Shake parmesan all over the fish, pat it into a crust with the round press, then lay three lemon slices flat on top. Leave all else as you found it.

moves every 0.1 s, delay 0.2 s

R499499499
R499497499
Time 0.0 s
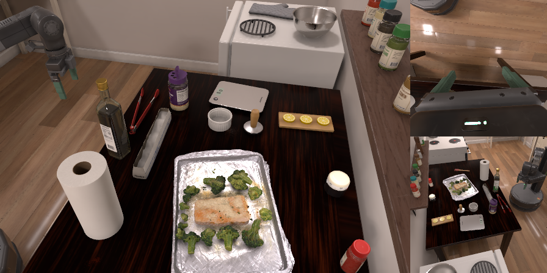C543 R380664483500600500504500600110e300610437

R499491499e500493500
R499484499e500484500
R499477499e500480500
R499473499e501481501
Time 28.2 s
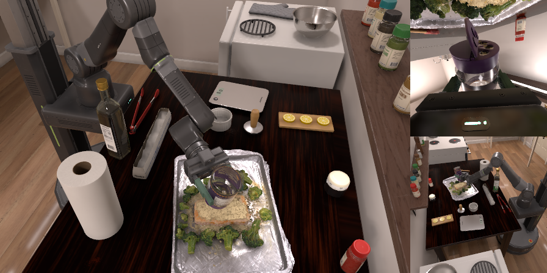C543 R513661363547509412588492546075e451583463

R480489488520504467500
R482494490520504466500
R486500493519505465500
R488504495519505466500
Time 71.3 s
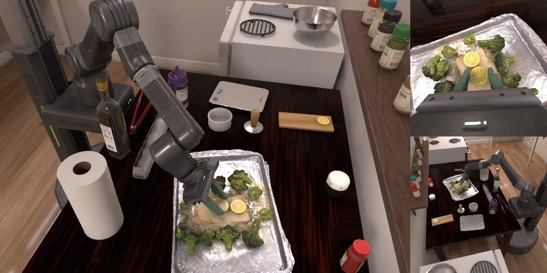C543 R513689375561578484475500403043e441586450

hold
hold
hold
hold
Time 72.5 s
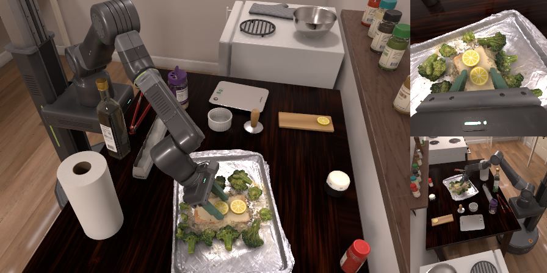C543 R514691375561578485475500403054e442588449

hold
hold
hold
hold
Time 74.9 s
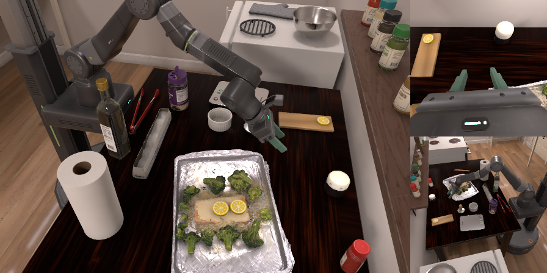C543 R564677428567574495493500400058e461583478

R535496538500498498500
R535496539500498498500
R535497539500497498500
R535496538500497498500
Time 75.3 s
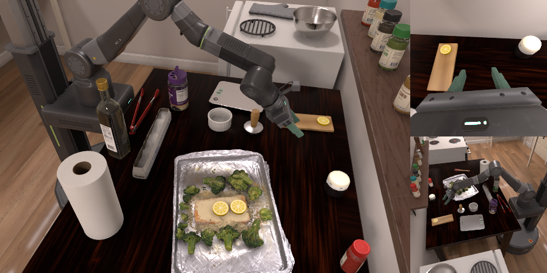C543 R580676444569572498496500400060e468587486

R535497538500498498500
R535497539499498498500
R534498537499498499500
R531506532500498499500
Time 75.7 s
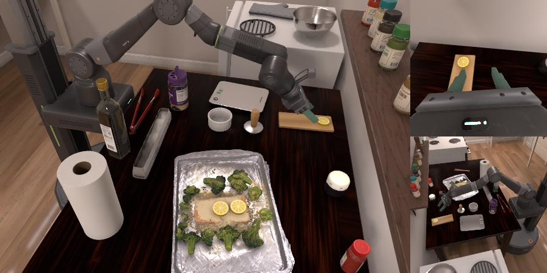C543 R596675461571571500500500400060e476594494

R526514524
R516516513500499499500
R506512505
R501507500
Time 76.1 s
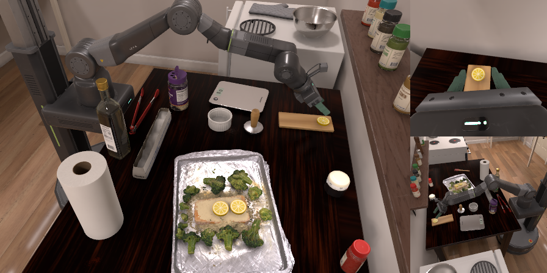C543 R610679473571570502503500400060e484605501

R500502500
hold
hold
hold
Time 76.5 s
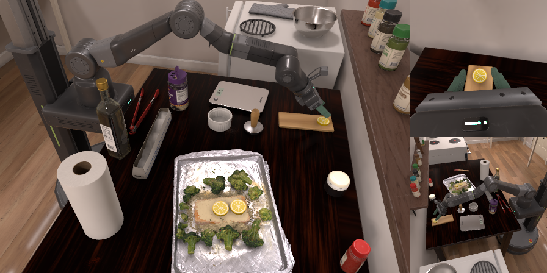C543 R611682474572570502503500400060e486609502

hold
R498499499
hold
R499499499
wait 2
R501503500
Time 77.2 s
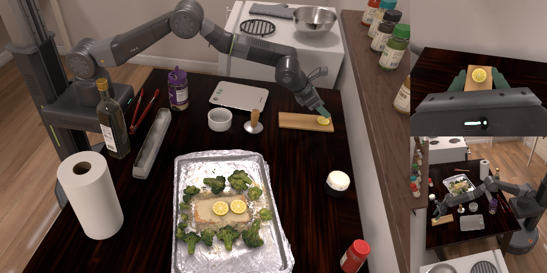C543 R610682473572570502503500400060e486608501

R503508500500500500497
R505516501500500500496
R507521501
R506520501
R503516501500500499497
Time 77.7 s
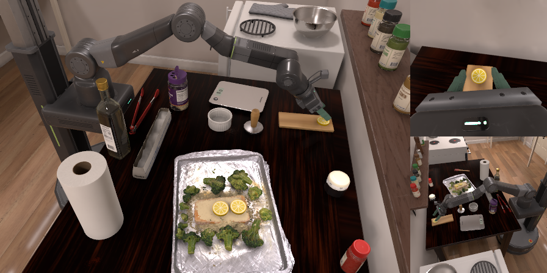C543 R612686473571570502503500400060e487612501

R500509500
R499505500500500500497
hold
R499500500500500500497
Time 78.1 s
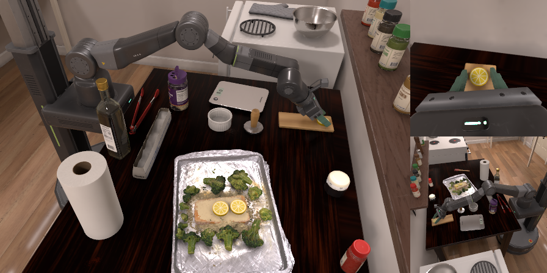C543 R614693474572569502503500400053e490618501

hold
R498499500500500500497
hold
R499498500
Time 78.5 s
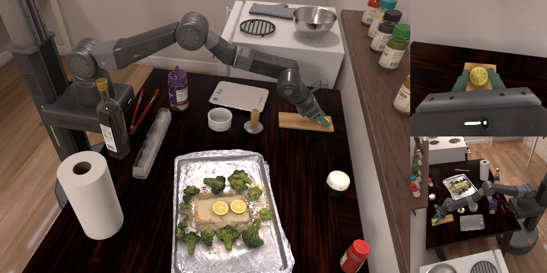C543 R614694474572570502503500400047e490619501

R499494500500500500497
R498488499
R494476496
R488467491500501500500
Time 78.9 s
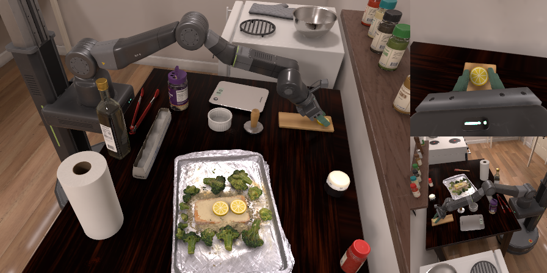C543 R614693474572570502503500400044e490618501

R476469480500502500500
R465478471500503500500
R460484465500503500500
R460486465500503500500
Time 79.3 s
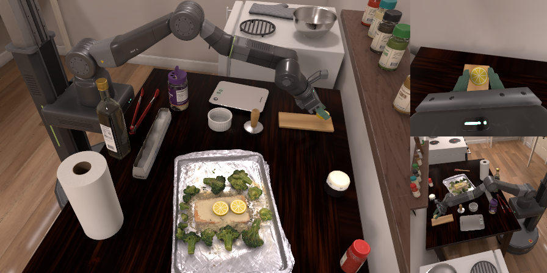C543 R608682469572570501501500400043e485607499

R459489464500503500500
R459490464500503500500
R459492464500503500500
R459494464500504500500
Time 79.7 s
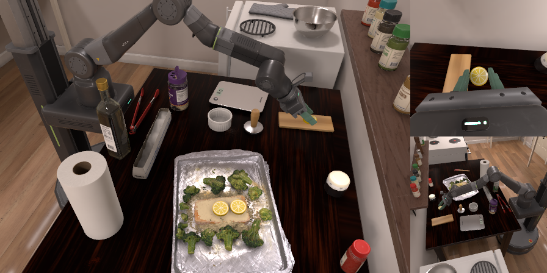C543 R591676454572569497497500400043e474592492

R459496463500504501500
R459498463500504501500
R459500463500504500500
R459500464500504500500
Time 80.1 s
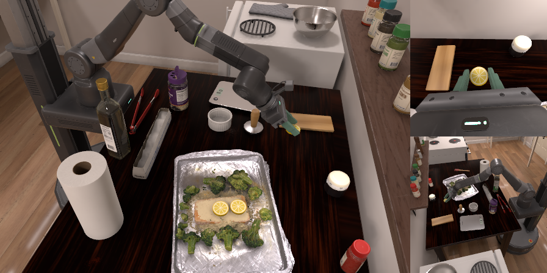C543 R573674437572569494491500400043e464583485

R459500464500504500500
R459500464500504500500
R458501464500505501500
R458500464500505501500
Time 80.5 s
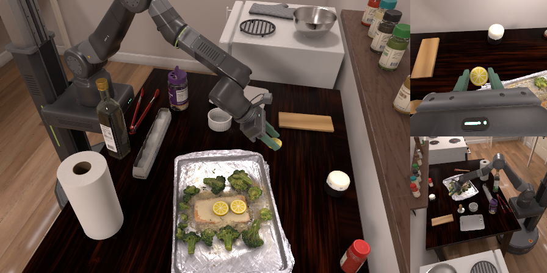C543 R555674421571569489485500401043e455578477

R458500465500505500500
R457501465500505500500
R457500465500506500500
R458500465500506500500
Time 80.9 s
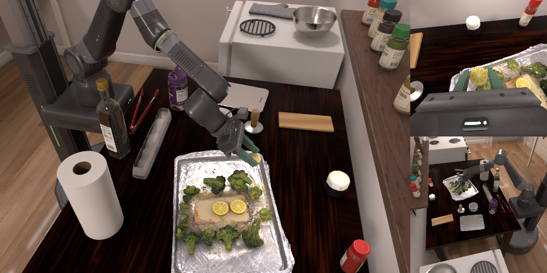C543 R536675405570569484478500402043e446575470

R458501465500506500500
R457501465500506500500
R457502466499506500500
R460507468499505501500
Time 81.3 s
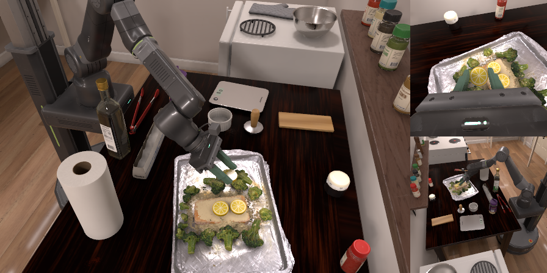C543 R517675389569569478469501405043e438574462

R474521477500504501500
R488532487
R498530495
R500520499
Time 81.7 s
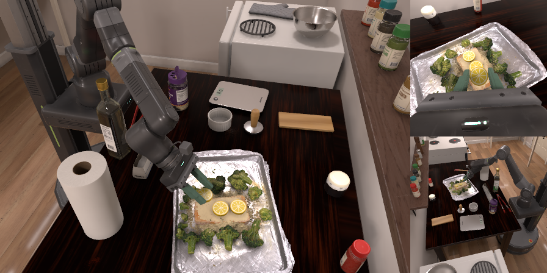C543 R501680376566570473462500407043e432576455

R501511501
R500506501500501500511
R500503501
hold
